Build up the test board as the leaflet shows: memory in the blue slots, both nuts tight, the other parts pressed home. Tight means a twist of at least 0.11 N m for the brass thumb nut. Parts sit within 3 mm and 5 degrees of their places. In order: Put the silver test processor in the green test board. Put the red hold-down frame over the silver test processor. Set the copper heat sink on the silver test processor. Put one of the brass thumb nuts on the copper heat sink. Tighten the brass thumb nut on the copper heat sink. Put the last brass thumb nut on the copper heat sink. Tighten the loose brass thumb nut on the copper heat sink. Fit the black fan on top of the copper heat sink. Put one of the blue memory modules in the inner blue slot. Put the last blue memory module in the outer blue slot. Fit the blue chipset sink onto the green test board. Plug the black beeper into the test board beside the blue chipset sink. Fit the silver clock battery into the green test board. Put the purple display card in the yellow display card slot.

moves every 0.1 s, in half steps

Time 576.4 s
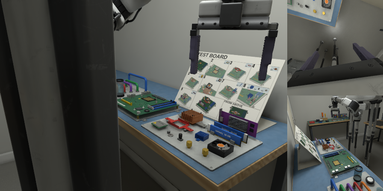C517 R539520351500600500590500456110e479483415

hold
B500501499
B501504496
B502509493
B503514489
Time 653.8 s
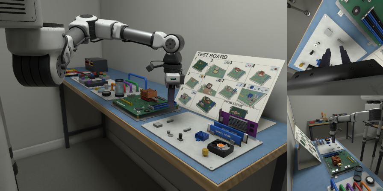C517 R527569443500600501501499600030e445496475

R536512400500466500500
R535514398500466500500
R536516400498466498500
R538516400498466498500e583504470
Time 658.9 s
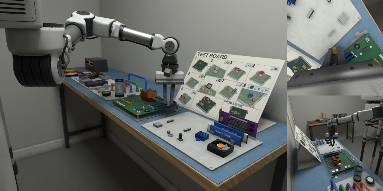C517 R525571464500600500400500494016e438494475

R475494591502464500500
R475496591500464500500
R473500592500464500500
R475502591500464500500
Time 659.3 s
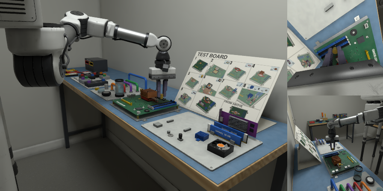C517 R520570482500600500404500471016e431494475

R480504576500470500500e487516505
R484508559502476500500
R490510537502486500500
R494508520500494500500
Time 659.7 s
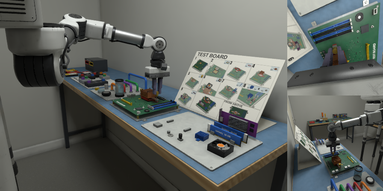C517 R515572497500600500413500451016e429497476

R499504506500498500500
hold
R500500498
hold
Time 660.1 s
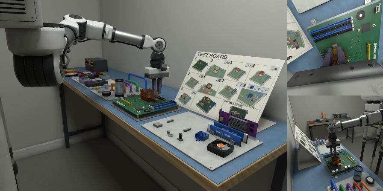C517 R515573498500600500413500450016e429497476

hold
hold
R502502500
R502506500
R500510500
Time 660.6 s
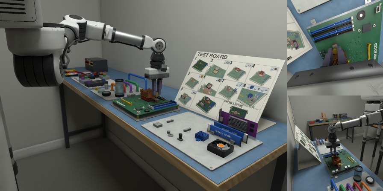C517 R515573498500600500413500450016e429497476

R500512500502500500500
R500512500
R500510500
hold
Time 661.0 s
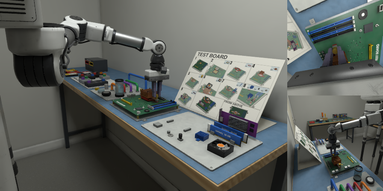C517 R515575498500600501413501450016e430498476

hold
R500502500500522500500
R500502500500548500500
R500502500500576500500
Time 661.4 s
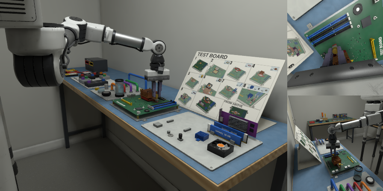C517 R515575498500600501404501472016e429499477

R500502500500596502500
R500502500500606502500
R500502500500608500500
R500502500500608500500
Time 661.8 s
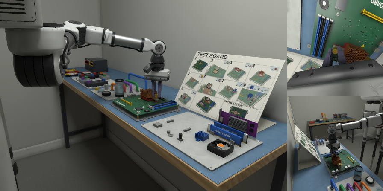C517 R515576498500600501412500547016e429503477

R500502500500608500500
R500502500500610500500
R500500500500610500500
R500500500500608500500
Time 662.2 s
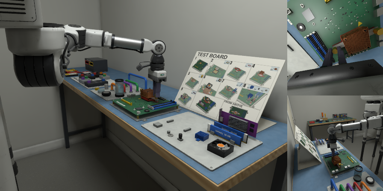C517 R515576498500600500472500596016e428506478

R500500500502608500500
R500500500502608500500
R500500500500608502500
R500500500500608502500
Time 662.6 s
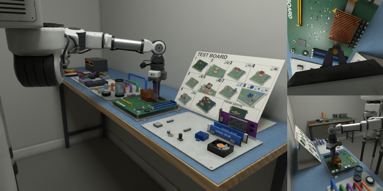C517 R515576498500600500550500587016e428509479

R500500500502608500500
R500500500500606500500
R500500500500606500500
R500500500502608500500
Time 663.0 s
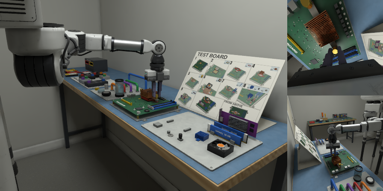C517 R515576498500600500597500525016e427511479

R500500500500608500500
R500500500500608500500
R500500500502608500500
R500500500500608500500
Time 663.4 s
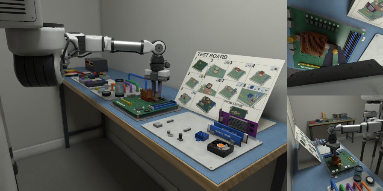C517 R515576498500600500585500448016e427513479

R500500500502604500500
R500500500502584500500
R500500500500560502500
R500500500500534502500
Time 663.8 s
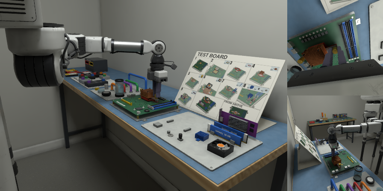C517 R515576498500600501545500411016e427514479

hold
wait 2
R500500500500500500510
R500500500500500500509
hold
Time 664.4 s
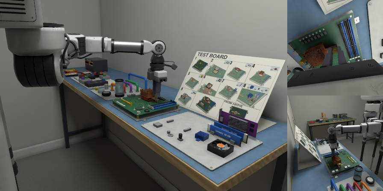C517 R515576498500600500543500410020e427514479

hold
R500500500500488500500
R500500500500466500500
R500500500500438500500
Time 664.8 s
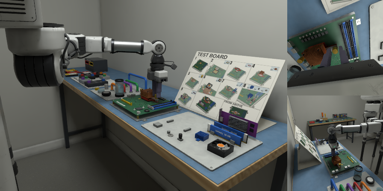C517 R515576498500600501553500415025e427514479

R500500500500412500500
R500500500500398500500
R500500500500392500500
R500500500500390500500
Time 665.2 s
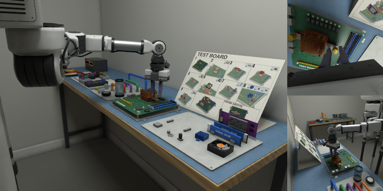C517 R515576498500600501596500471025e427512479

R500500500500390498500
R500500500500390498500e500498500
R500500500500390500500
R500500500500392500500
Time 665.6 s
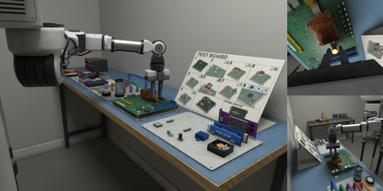C517 R515576498500600501587500550025e427511479

R500500500500392500500
R500500500500390498500
R500500500500390498500
R500500500500390500500
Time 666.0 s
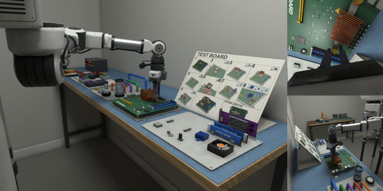C517 R515576498500600501524499597025e428508479

R500500500500390500500
R500500500500392500500
R500500498500392498500
R500500500500390498500
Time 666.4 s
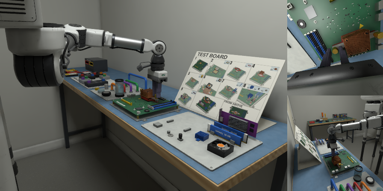C517 R515576498500600501446499584025e428505478

R500500500500390500500
R500500500500390500500
R500500500500390500500e502490498
R500498500500392500500
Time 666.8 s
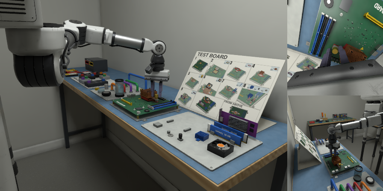C517 R515576498500600501402500518025e429502477

R500500500500392500500
R500500500500390498500
R500500500500390498500
R500500500500390500500
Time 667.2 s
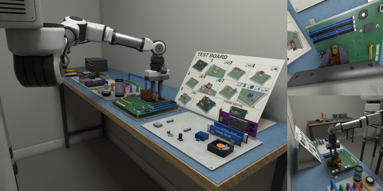C517 R515576498500600501419501441025e430498476

R500500500500390500500
R500500500500404500500
R498500500500426500500
R500500500500452500500
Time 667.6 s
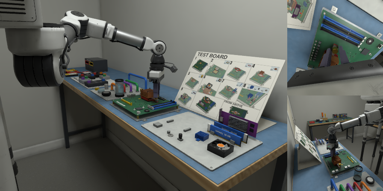C517 R515576498500600501476501403025e431494475

R500500500500478500500
hold
hold
R500500500500500500475
hold
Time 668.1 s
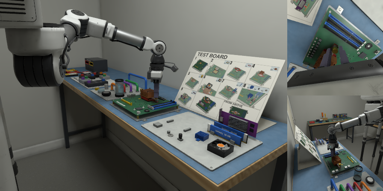C517 R515576498500600501486501401025e432493475

hold
hold
hold
hold
R500500500500504500500
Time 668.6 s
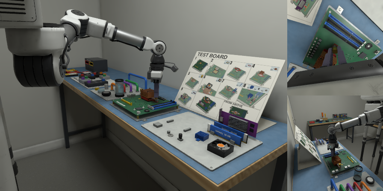C517 R515576498500600501486501401016e432493475

R500500500500524500500
R500500500500548500500
R500500500500576500500
R500500500500596500500
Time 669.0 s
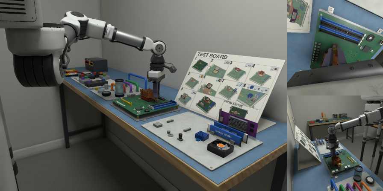C517 R515576498500600501453501412016e431495475

R500500500500606500500
R500500500500610500500
R500500500500610500500
R500500500500610502500
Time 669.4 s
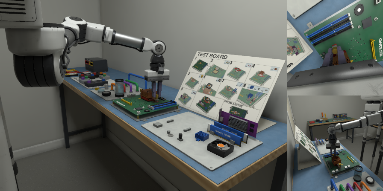C517 R515576498500600501404501472016e429500477

R500498500500610502500
R500498500500608500500
R500498500500608500500
R500498498500610500500
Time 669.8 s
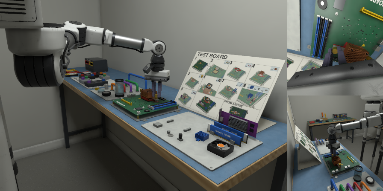C517 R515576498500600501413500550016e428503478

R500498498500610500500
R500498500500610500500
R500498500500610502500
R500498500502610500500
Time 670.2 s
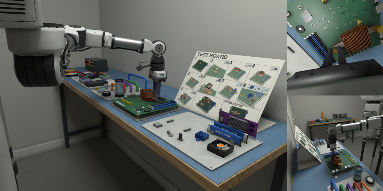C517 R515576498500600500477500597016e428507478

R500498500500610500500
R500498500500608500500
R500498500500608500500
R500498500502610500500
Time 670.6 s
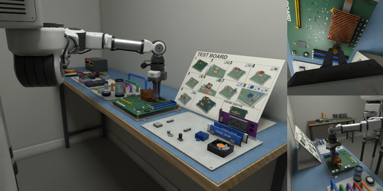C517 R515576498500600500555500584016e428509479

R500498500502610500500
R500498500500610500500
R500498500500610500500
R500498500502610500500
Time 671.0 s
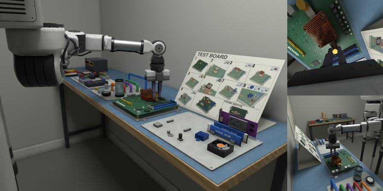C517 R515576498500600500598500517016e427512479

R500498500502608500500
R500498500500608500500
R500498502500610500500
R500498500500606500500
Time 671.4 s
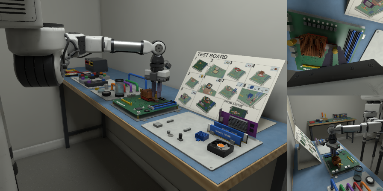C517 R515576498500600500580500441016e427514479

R502498500502586500500
R502498500502564500500
R502498500500536500500
hold
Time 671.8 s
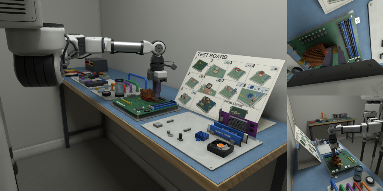C517 R515576498500600500543500410016e427515479

hold
hold
R502498500502498500510
R502498500502498500509
R502498500500500500500
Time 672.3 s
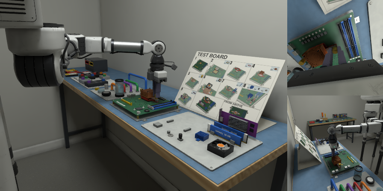C517 R515576498500600501543501410016e427515479

hold
hold
hold
R498500500500486500500
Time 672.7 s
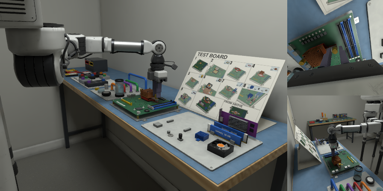C517 R515576498500600501542500409025e427514479

R498500500500466500500
R500500500500438500500
R500500500500412500500
R500500500500396500500
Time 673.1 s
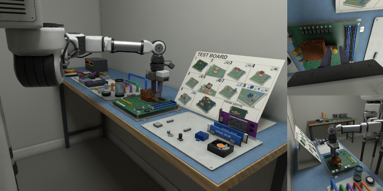C517 R515576498500600501577500436025e427513479

R500500500500392500500e500500500
R500500500500392500500
R500500500500390498500
R500500500500390498500
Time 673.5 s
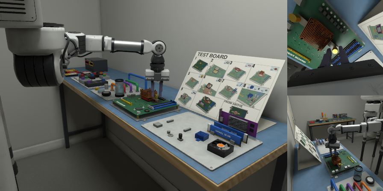C517 R515576498500600501599500511025e427512479

R500500500498390500500
R500500500498390500500
R500500500500390500500
R500500500502392500500
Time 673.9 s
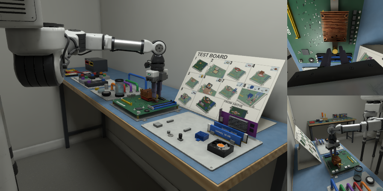C517 R515576498500600501560500580025e428510479

R500500500500392500500
R500500500500390498500
R500500500500390498500
R500500500500390500500
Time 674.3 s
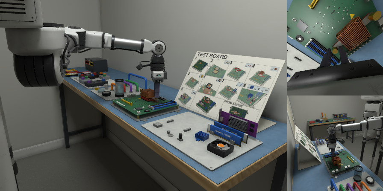C517 R515576498500600501483499599025e428507478

R500500500500390500500
R500500500500392500500
R500500500500392500500
R500498500500390500500
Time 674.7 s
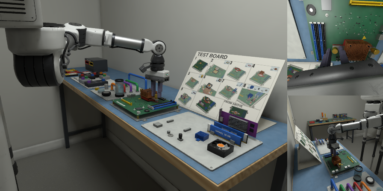C517 R515576498500600501417499556025e429504478

R500500500500390500500
R500500500500390498500
R500500500500390498500
R500500500500392500500
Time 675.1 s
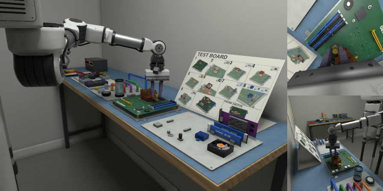C517 R515576498501600501403501478025e429500477

R500500500500392500500e505486497
R500500500500390500500
R498500500500390500500
R500500500500402500500
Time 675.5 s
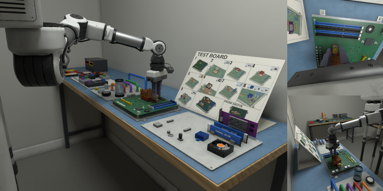C517 R515576498500600501449501414025e430496476

R500500500500424500500
R500500500500452500500
hold
R500500500500496500500
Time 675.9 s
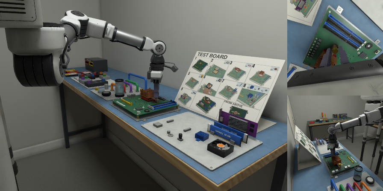C517 R515576498500600501485501401025e431494475

hold
hold
R500500500500500500475
hold
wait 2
